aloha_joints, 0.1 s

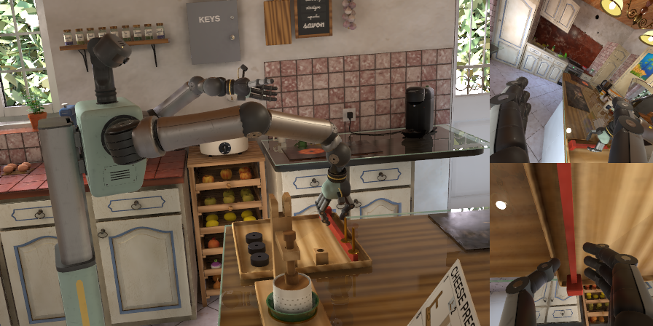R joints 101 27 -129 54 -55 37 -38, 701 -280 63, 6 24 -97, -96 28 1, 36, tips 0 -27 144, 23 27 146, 0 27 146, -23 27 146. L joints 66 54 -40 115 -36 -24 -153, 694 148 456, 85 -51 -7, -44 -79 44, 126, tips 0 76 145, 23 -74 147, 0 -74 147, -23 -74 147. Torso joints 803. Base. Camera -105 -1615 675, 34 90 -26, 93 -37 -7
[1.147, 0.949, -0.707, 2.008, -0.627, -0.415, -2.678, 1.00, 0.000, 0.076, 0.145, 0.023, -0.074, 0.147, 0.000, -0.074, 0.147, -0.023, -0.074, 0.147, 1.766, 0.477, -2.244, 0.951, -0.962, 0.642, -0.659, 0.29, 0.000, -0.027, 0.144, 0.023, 0.027, 0.146, 0.000, 0.027, 0.146, -0.023, 0.027, 0.146, 0.803, 0.000, 0.000, 0.000]

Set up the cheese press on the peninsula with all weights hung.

[1.147, 0.949, -0.706, 2.009, -0.627, -0.415, -2.677, 1.00, 0.000, 0.076, 0.145, 0.023, -0.074, 0.147, 0.000, -0.074, 0.147, -0.023, -0.074, 0.147, 1.732, 0.474, -2.238, 0.939, -0.939, 0.625, -0.656, 0.22, 0.000, -0.018, 0.142, 0.023, 0.022, 0.145, 0.000, 0.023, 0.145, -0.023, 0.022, 0.145, 0.803, 0.000, 0.000, 0.000]
